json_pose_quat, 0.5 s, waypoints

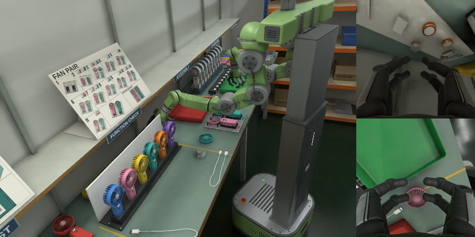R 481 -265 80, -1 -11 -99, -99 14 0, 28, tips 18 -22 130, 18 22 130, -18 22 131, -18 -21 130. L 584 478 67, 44 52 -73, -77 64 0, 24, tips 18 20 146, 18 -20 147, -18 -20 146, -18 20 146. Base. Camera -535 1221 913, 65 -56 -51, -70 -71 -10
{"right": {"position": [0.481, -0.265, 0.080], "rotation": [0.040, 0.656, -0.752, 0.035], "gripper": 0.028, "thumb": [0.018, -0.022, 0.130], "index": [0.018, 0.022, 0.130], "middle": [-0.018, 0.022, 0.131], "ring": [-0.018, -0.021, 0.130]}, "left": {"position": [0.584, 0.478, 0.067], "rotation": [0.333, -0.393, 0.843, 0.155], "gripper": 0.024, "thumb": [0.018, 0.020, 0.146], "index": [0.018, -0.020, 0.147], "middle": [-0.018, -0.020, 0.146], "ring": [-0.018, 0.020, 0.146]}, "base": [0.000, 0.000, 0.000]}

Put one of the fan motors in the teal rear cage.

{"right": {"rotation": [0.040, 0.656, -0.753, 0.036], "middle": [-0.018, 0.022, 0.130], "ring": [-0.018, -0.022, 0.130]}, "left": {"position": [0.585, 0.478, 0.046]}}
